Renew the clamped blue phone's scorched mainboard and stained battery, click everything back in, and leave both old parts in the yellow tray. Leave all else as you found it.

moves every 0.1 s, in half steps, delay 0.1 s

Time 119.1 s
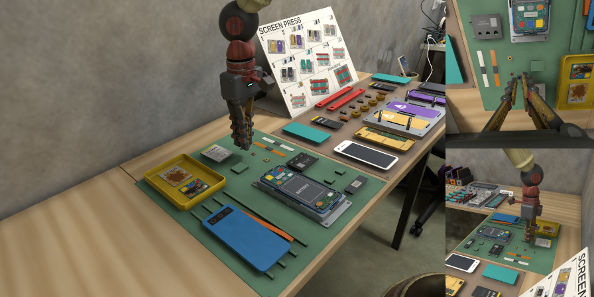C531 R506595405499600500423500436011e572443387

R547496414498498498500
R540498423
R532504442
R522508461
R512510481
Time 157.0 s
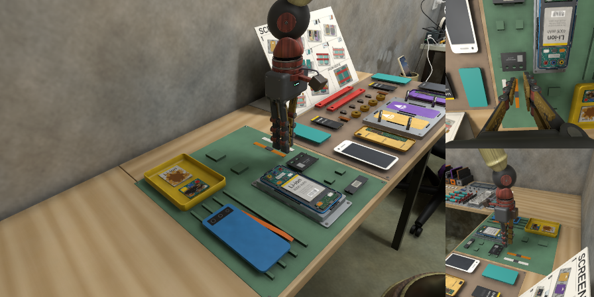C531 R527596409500600499424499435018e579436394

R498524569
R497518547
R500508522
R503500508
hold
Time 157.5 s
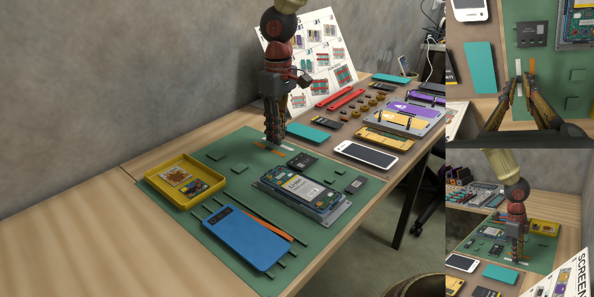C531 R526601423500600500424500435018e578441401

hold
R502508500
R502516500500498500500
R502516500
R500508502
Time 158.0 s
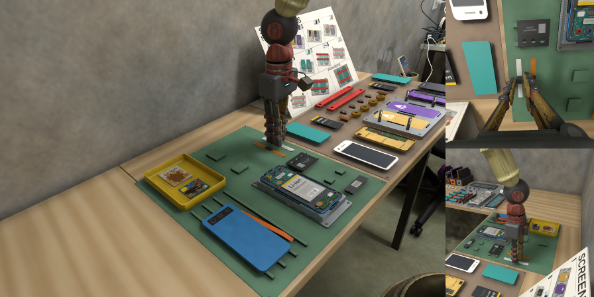C531 R527604422500600500424500435018e577444401

hold
R504498500
hold
R504498500500500500491
hold
hold
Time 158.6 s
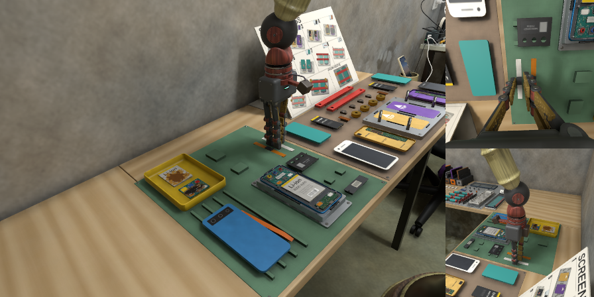C531 R526604423500600500424500434018e577444401

hold
hold
hold
hold
R502490502
R502484502
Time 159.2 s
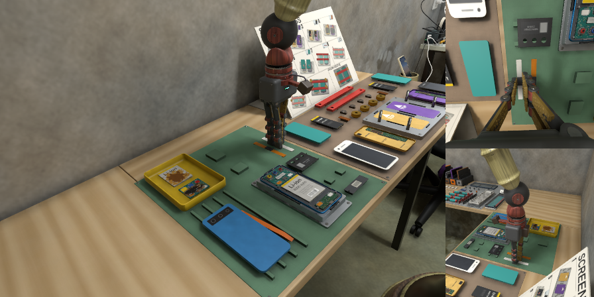C531 R527604422500600500424500434012e577444401

R502478502
R502480500
hold
hold
hold
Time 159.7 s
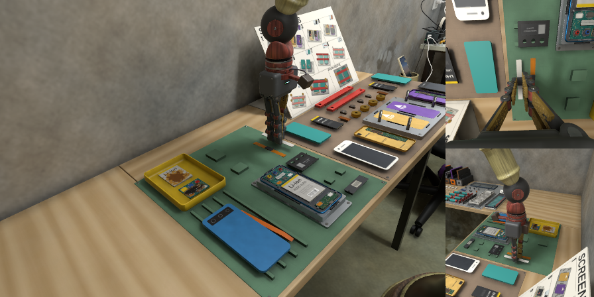C531 R527601422500600500424500434012e578442401

hold
R505474477
R510456451
R513462422
R517484401
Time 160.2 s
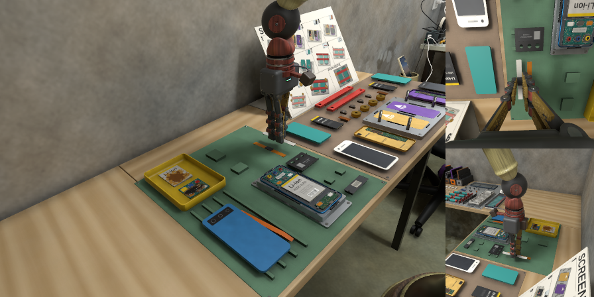C531 R527596416500600500424500434012e580435395

R516496394
R516494395
R518492395
R519492397498502500500
R517494403
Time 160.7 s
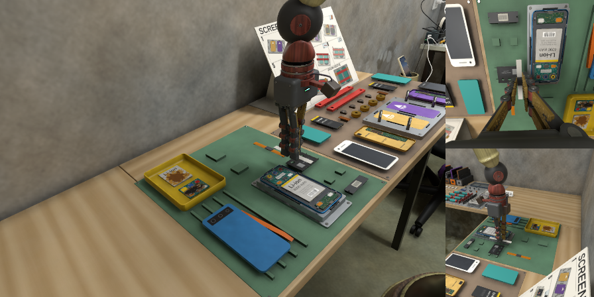C531 R531594388500600501424501435012e580431378

R515498416
R511504436
R509510457
R506512479
R504510496
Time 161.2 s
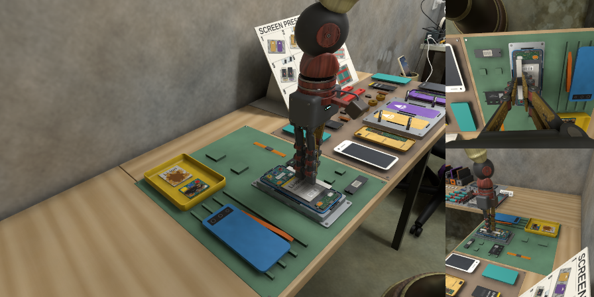C531 R534596370500600501424501435012e579432368

R502506502
R502504502498500500505
hold
hold
hold
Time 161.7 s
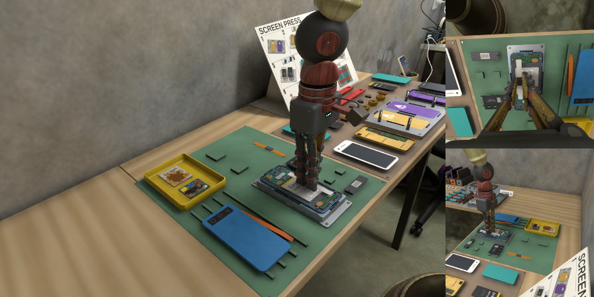C531 R534598370500600500424500435012e578433369

hold
hold
hold
hold
R502490502
R500484500
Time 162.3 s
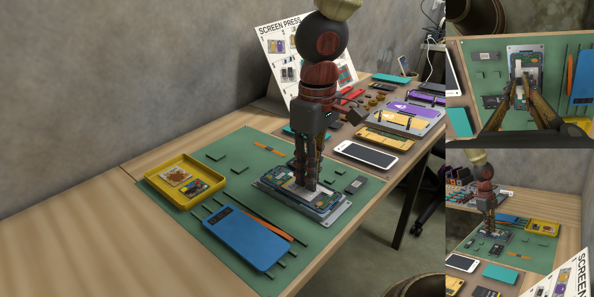C531 R534598370500600500424500435017e579433369

R491486493498500504500
R485494488495500507500
R489498491
R498500498
R502502500498500502500
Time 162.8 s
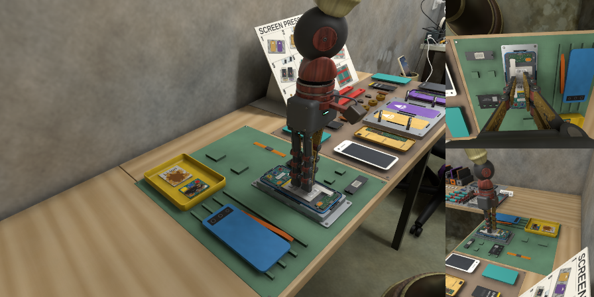C531 R531597368497600497424496435017e579432368

R504504500
R504504502
R504506502
hold
hold
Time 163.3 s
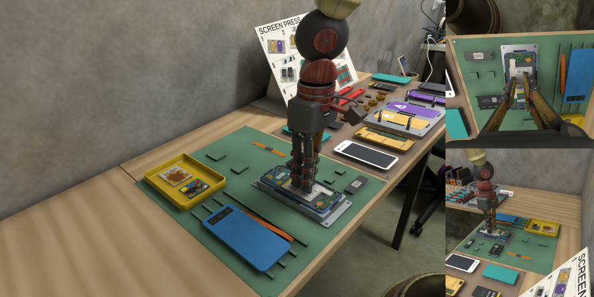C531 R532597368497600497424495435017e579433369

hold
R502500500
R502496500
R502490500
R503486506
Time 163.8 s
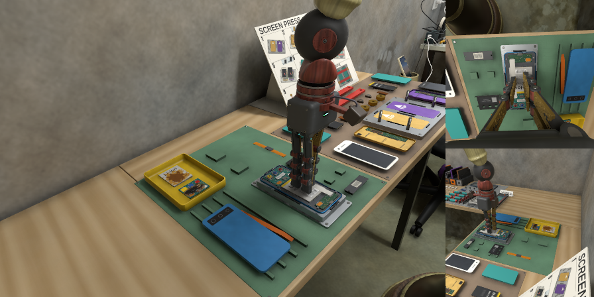C531 R532597368497600497424496435017e579432369

R497482525500500500500
R491484547
R484490572502500498500
R480494591
R479498599502500498500
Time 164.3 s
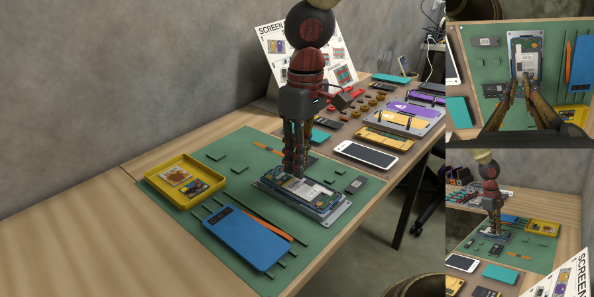C531 R528595382498600497424497435017e579432377

R479500599
R481502597504500500500
R481500597504500500500
R480496591504500500500
R483500580504500498500
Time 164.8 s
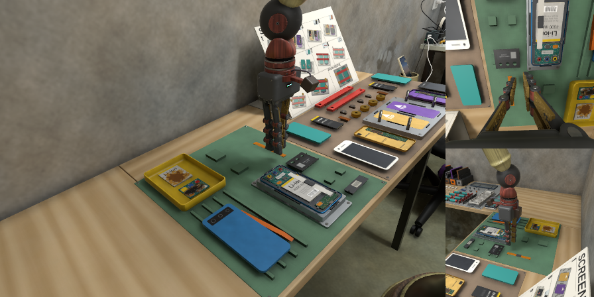C531 R522595407499600499424499435017e578437391

R487518560
R493534541
R498528520
hold
R502496500
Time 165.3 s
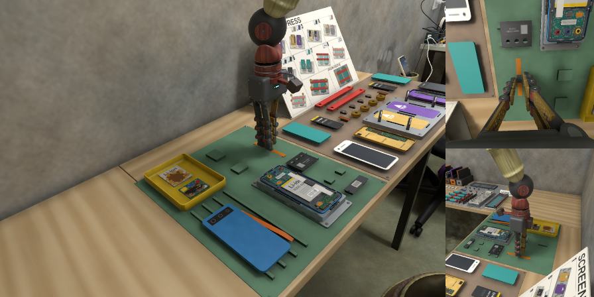C531 R519601417500600500424500435017e575444397

hold
R504498500
R502508502500498500500
R504516502
R504516502
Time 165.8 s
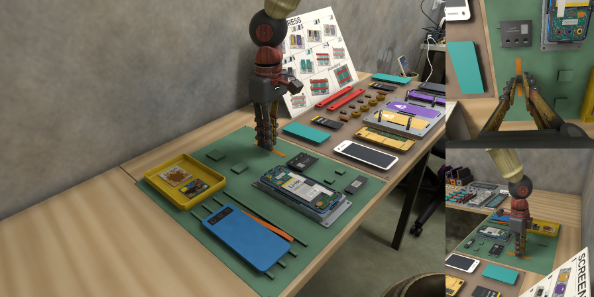C531 R520603417500600500424500434017e574445397

R502508502
hold
R504498500
R504498500500500500493
hold
hold
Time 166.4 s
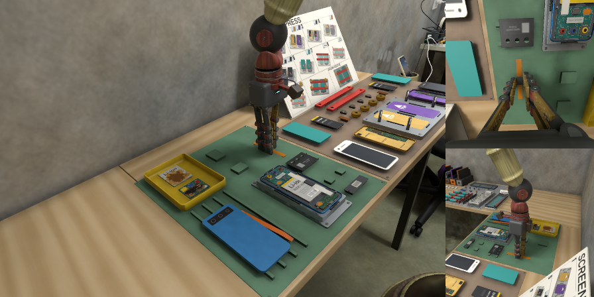C531 R520604417500600500424500434017e574446397

hold
hold
hold
R502496502
R502492502500500502497
R502488502
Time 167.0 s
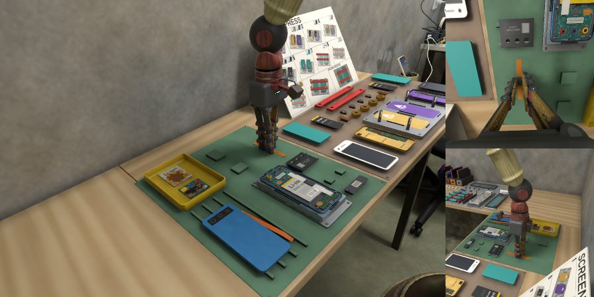C531 R520604417500600500424500434012e574446397

R502480500500500500500
R502478500
R502482500
hold
hold
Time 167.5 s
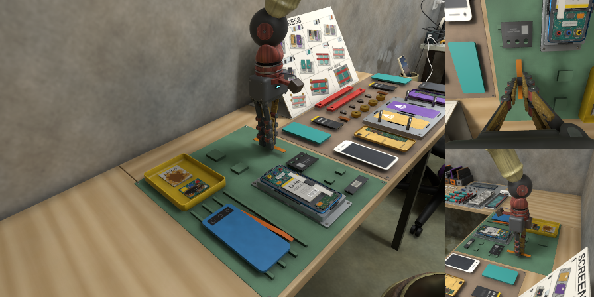C531 R520601417500600500424500434012e575443397

R502498502
R502494498
R505476477
R509460451
R513466422
R517484403
R516494395
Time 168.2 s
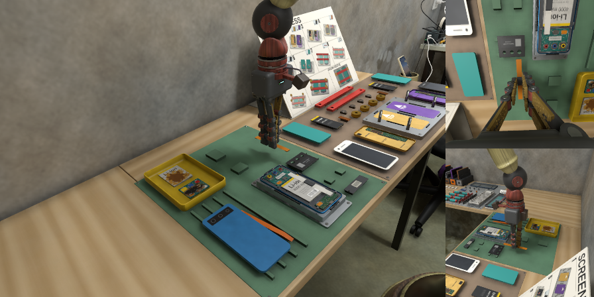C531 R522595405500600500424500434012e577437387

R514492394
R516492395
R517492397
R515494404
R514500414498502500500
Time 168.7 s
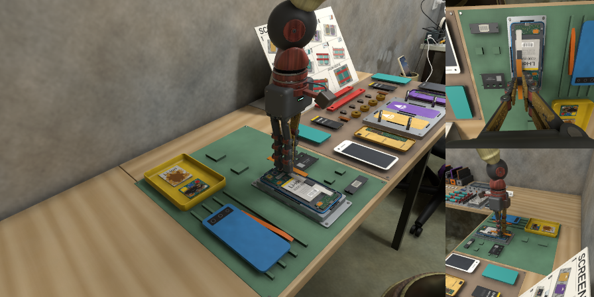C531 R525594377500600501424501434012e578433371

R513506436
R507508457
R504510479
R501510494
R502508502
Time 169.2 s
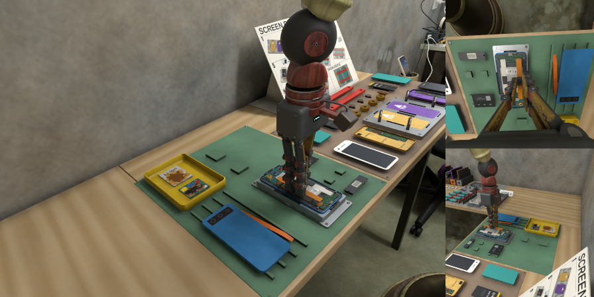C531 R527597364500600501424501435012e577435364

R502504502498500500505
hold
hold
hold
hold
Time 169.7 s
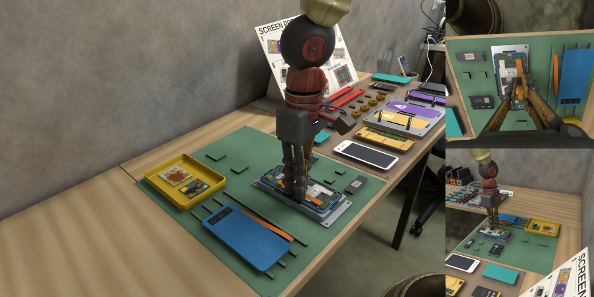C531 R527598364500600500424500435016e576435365

hold
hold
hold
R504498502
hold
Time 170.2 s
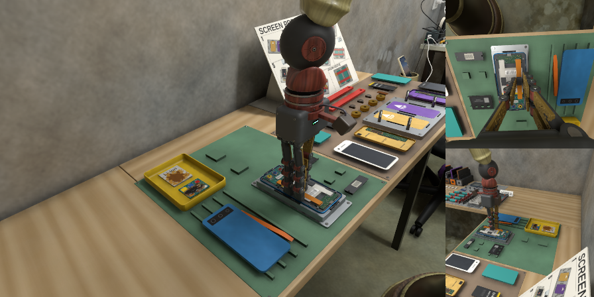C531 R527598364500600500424500435016e576435365

hold
R504490502
R502484500
R491484493496500504500
R482492486495500507500
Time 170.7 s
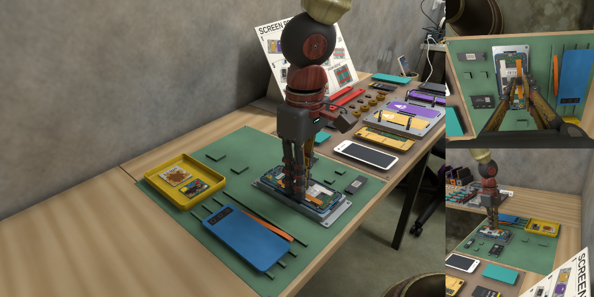C531 R527596364500600499424500435017e577434365

R487500489497500506500
R496502496
R502502502
R504502502
R504504502
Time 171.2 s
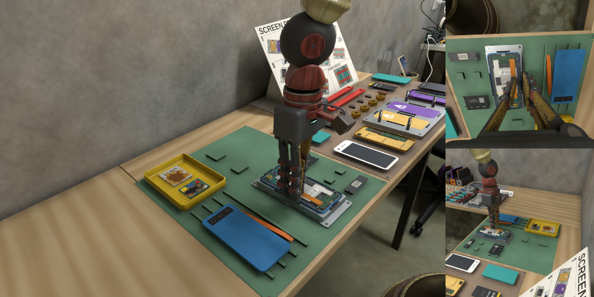C531 R524597362497600498424496435017e577435364

R504506502
R504506502
hold
hold
R502500500
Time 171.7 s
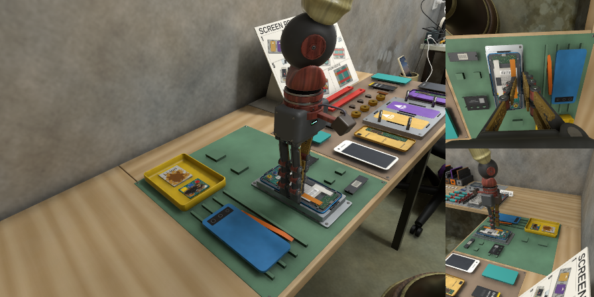C531 R525597362497600498424496435016e576435364

R500496500
R502490500
R505486506498500500540
R513482527500500500540
R520480554502500500540
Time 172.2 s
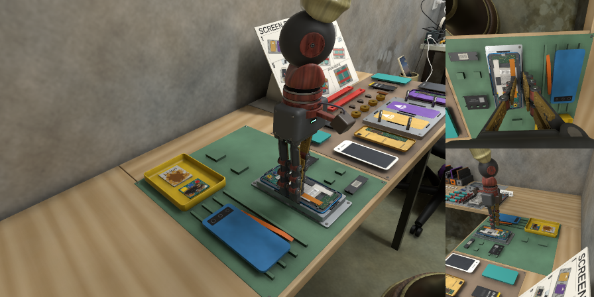C531 R525596363497600497424496435017e578433366

R529486581502500500540
R538496602502500498540
R543504612502500496540
R540508608504500496540
R534522589504500498539
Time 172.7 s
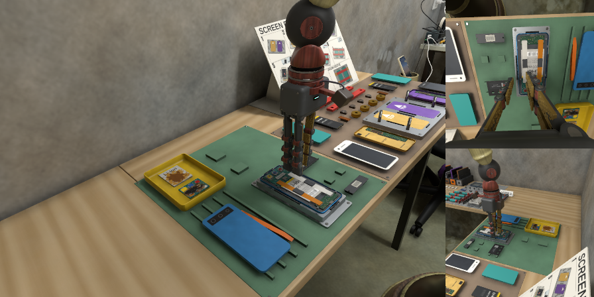C531 R533595387499600498424498435039e581432381

R525532564
R516524532
R505508511
R502496502502500500500
R502496500
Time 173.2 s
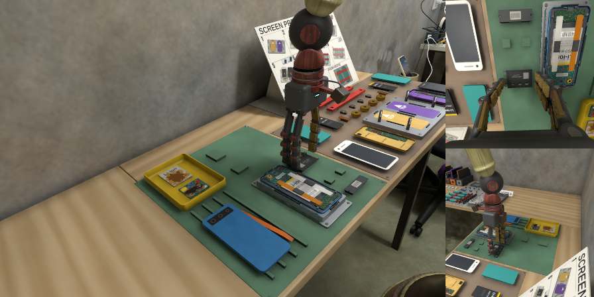C531 R537600398499600499424499435073e580435387

hold
hold
hold
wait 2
R504504500500498500500
R504512500
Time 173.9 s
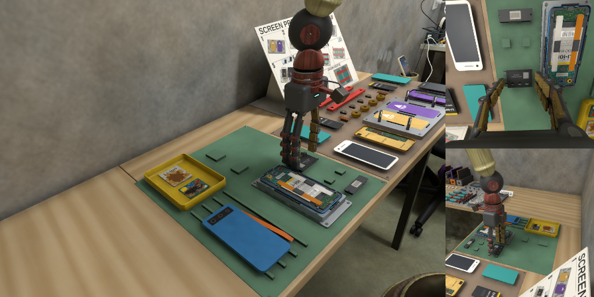C531 R537600398500600500424500435073e580436387

R504514502
R502508502
hold
hold
R504498500500500500486
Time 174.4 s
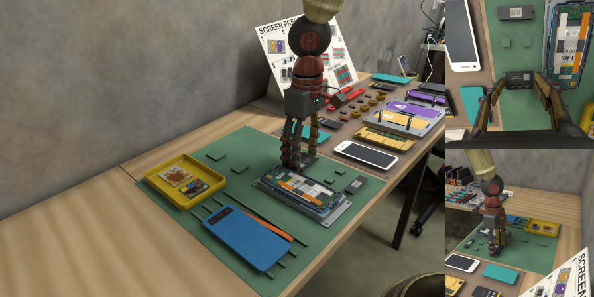C531 R537603398500600500424500434073e579437387

hold
hold
hold
R502496502
hold
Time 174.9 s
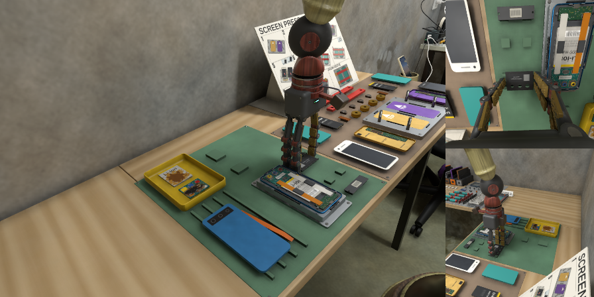C531 R537603398500600500424500434066e579438387

hold
R502496500500500500493
R502496500500500500504
R502494502
R502488502
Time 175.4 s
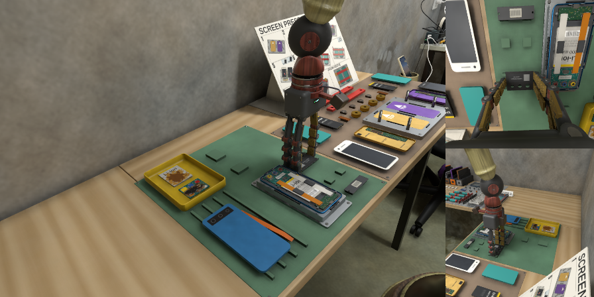C531 R537603398500600500424500434065e579437387

R502482502
R502480500
R502486500
hold
R502496502
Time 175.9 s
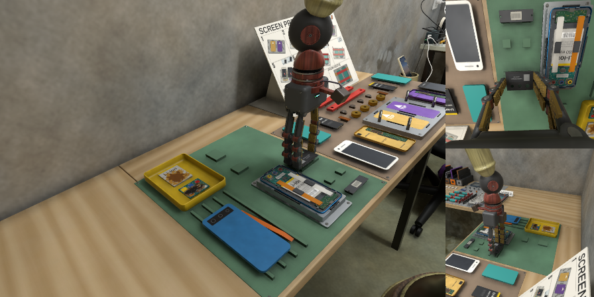C531 R537600398500600500424500434065e580435386

hold
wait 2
R484478482
R463462460
R441466438
R435486427
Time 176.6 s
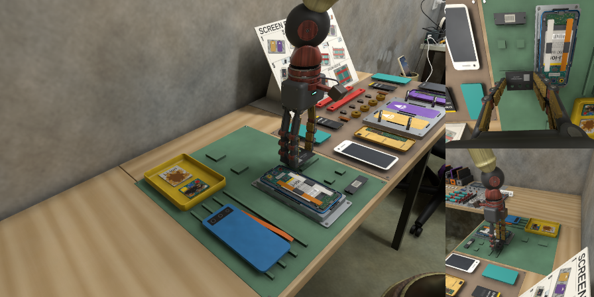C531 R532596392500600500424500435065e579433381

R442500434
R456504453
R481508476
R495508494
R502506502
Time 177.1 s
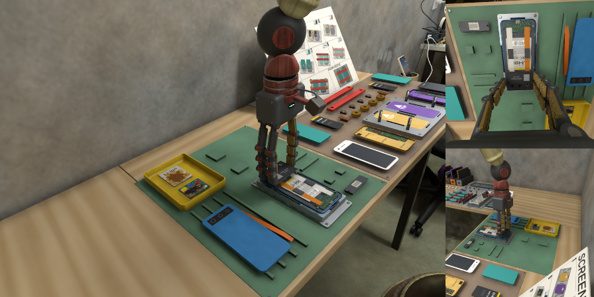C531 R520597379501600500424501434065e575437374

R502504502500502502510
R502502502500502500506
R504500500500500500500
hold
hold
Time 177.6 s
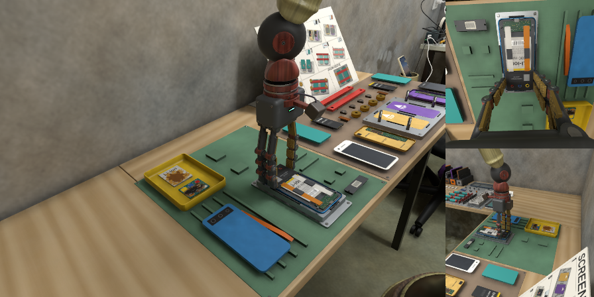C531 R520599380500600500424500435066e574438374

R502496502
R502496502
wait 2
R502488502
R502482502500500500481
R502484502
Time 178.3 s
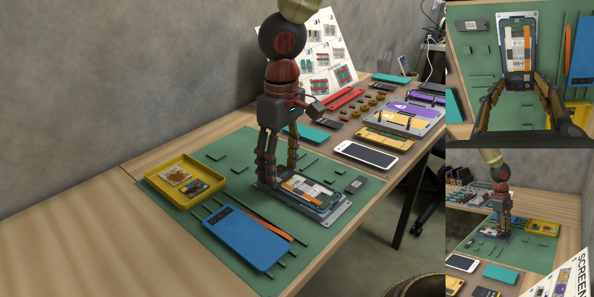C531 R520598380500600500424500435071e575437374

hold
R502496500
hold
hold
hold
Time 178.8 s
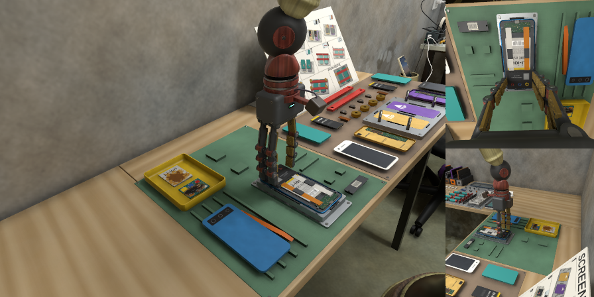C531 R520596380500600500424500435053e575437374

R502498502
R504500502
R504506502
R506510501
R506514501
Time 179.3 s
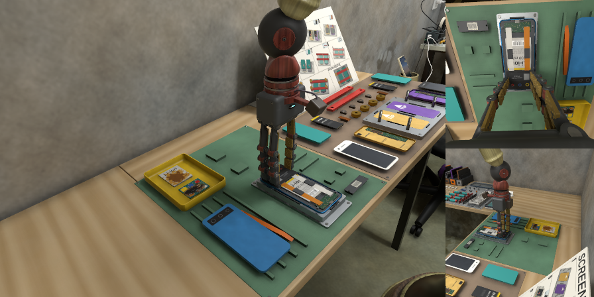C531 R520597380500600500424500435052e575437374

R508520499
R508520499
hold
hold
R506508499
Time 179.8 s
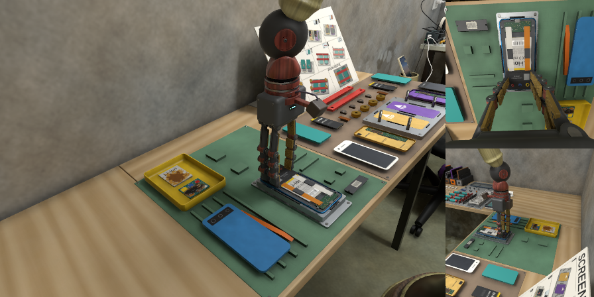C531 R520598380500600500424500435053e574438374

R502496500
R502490500
R506484499500500502523
R528480497
R551480492
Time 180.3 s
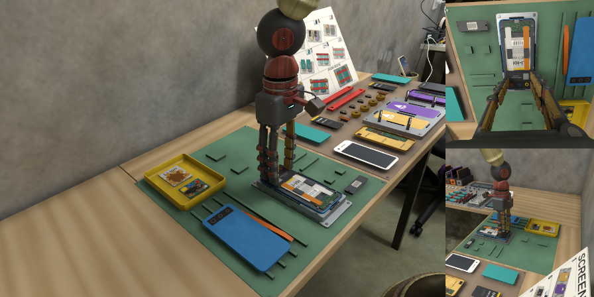C531 R520596380500600500424500435052e576435374

R579488487
R595496483
R602502480
R602506480
R597504483
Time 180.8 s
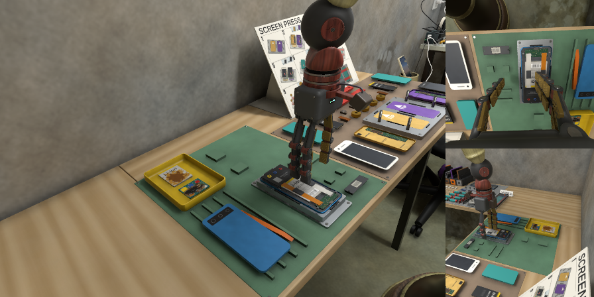C531 R543595375499600500424500435075e585428371

R585504486
R563516489
R545532493
R524524497
hold
